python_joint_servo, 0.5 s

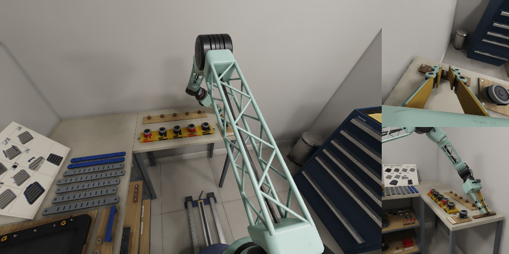R joints -1 65 74 -61 53 -55, 1023 -214 45, 12 -70 -71, -99 -17 0, 23. Torso joints 145. Base. Camera 62 196 780, 72 -13 -68, -17 -99 0
arm.servo_j([-0.023, 1.134, 1.285, -1.064, 0.929, -0.954])
arm.gripper.move(0.023)
torso.move(0.145)
base.move(0.000, 0.000, 0.000)

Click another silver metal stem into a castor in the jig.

arm.servo_j([-0.022, 1.133, 1.288, -1.066, 0.926, -0.953])
arm.gripper.move(0.001)
